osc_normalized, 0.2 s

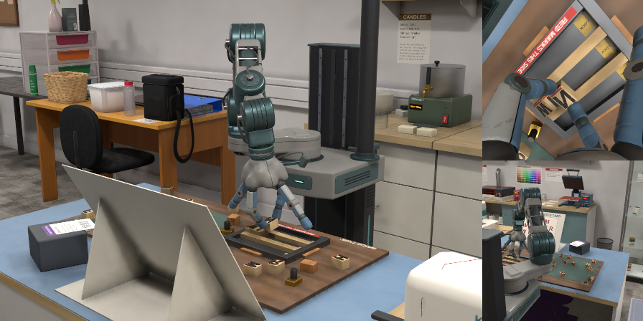R 460 225 73, -15 2 -99, 99 0 -15, 29, tips 0 -24 158, 116 0 145, 0 24 158, -120 0 142. Base. Camera 1594 1189 585, -71 -66 -24, -68 73 -1

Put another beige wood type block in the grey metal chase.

[0.002, 0.003, -0.062, -0.010, 0.010, 0.000, 0.83, 0.000, 0.000, 0.000, 0.000, 0.000, 0.000, 0.000, 0.000, 0.000, 0.000, 0.000, 0.000, 0.000, 0.000, 0.000]
